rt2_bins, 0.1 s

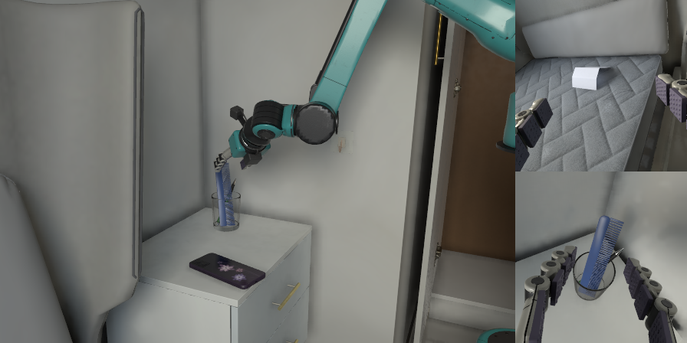R 15 -859 188, -53 -63 -56, -76 65 0, 60. L 492 -123 396, 54 -79 -29, -84 -52 -14, 116. Camera 1027 -312 468, -88 -41 -25, -43 90 1

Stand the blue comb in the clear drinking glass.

0 131 133 133 136 121 127 123 128 128 128 128 128 128 0
